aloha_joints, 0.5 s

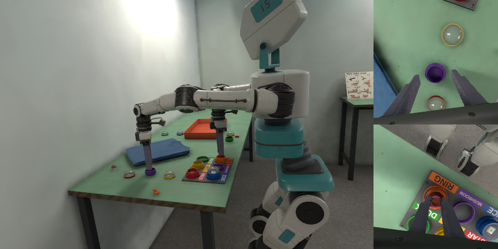R joints 85 19 -91 121 -95 90 -98, 303 -25 59, -1 0 -100, -35 94 0, 25. L joints 97 12 -116 48 -68 77 -123, 615 147 55, 0 0 -100, -41 91 0, 73. Torso joints 317. Base. Camera 104 1090 485, 30 -92 -24, -95 -29 -9
[1.699, 0.210, -2.017, 0.845, -1.195, 1.350, -2.155, 0.57, 1.488, 0.330, -1.582, 2.113, -1.651, 1.576, -1.719, 0.19, 0.317, 0.000, 0.000, 0.000]

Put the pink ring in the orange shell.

[1.651, 0.199, -2.023, 0.824, -1.211, 1.313, -2.160, 0.57, 1.463, 0.333, -1.610, 2.108, -1.690, 1.557, -1.725, 0.16, 0.317, 0.000, 0.000, 0.000]
